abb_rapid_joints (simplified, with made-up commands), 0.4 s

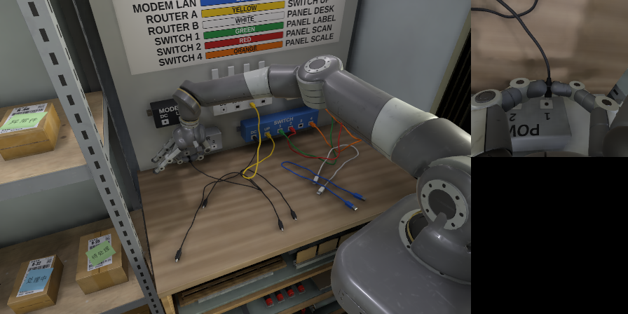R joints 19 84 67 59 -99 74 -60, 824 115 72, 21 5 -98, 19 98 9, 5, tips 0 -16 157, 30 126 156, 0 12 160, -30 120 162. Torso joints 880. Base. Camera 2 438 711, 68 -44 -59, -56 -82 -4
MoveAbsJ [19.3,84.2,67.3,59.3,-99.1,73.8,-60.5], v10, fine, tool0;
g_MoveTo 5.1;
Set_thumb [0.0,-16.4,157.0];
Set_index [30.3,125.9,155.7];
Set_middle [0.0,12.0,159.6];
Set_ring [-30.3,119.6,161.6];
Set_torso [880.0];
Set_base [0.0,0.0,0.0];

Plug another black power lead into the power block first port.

MoveAbsJ [17.7,84.8,67.2,54.8,-97.9,74.5,-63.7], v50, fine, tool0;
g_MoveTo 0.0;
Set_thumb [0.0,3.2,144.8];
Set_index [30.3,125.8,155.8];
Set_middle [0.0,-18.5,136.4];
Set_ring [-30.3,122.3,159.0];
